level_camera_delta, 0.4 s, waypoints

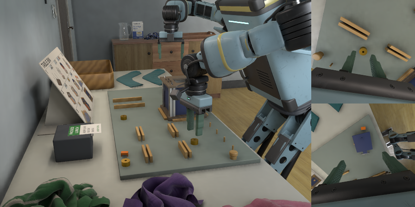R 71 252 1467, -1 100 -1, 99 1 -11, 98. L 116 383 863, 0 100 0, -44 0 90, 38. Base. Camera 449, -1 32 95, 100 2 0

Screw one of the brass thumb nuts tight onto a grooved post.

R500500500 L501536501 B500500500
